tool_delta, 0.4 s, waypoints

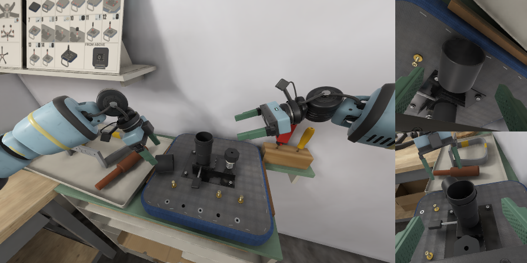R 135 226 353, -90 41 15, 16 0 99, 100. L -154 332 351, 37 93 5, -14 0 99, 92. Base. Head 0 35. Camera 486, 0 57 82, 100 0 0

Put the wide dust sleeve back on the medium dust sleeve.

L499497574501500502500 B500500500
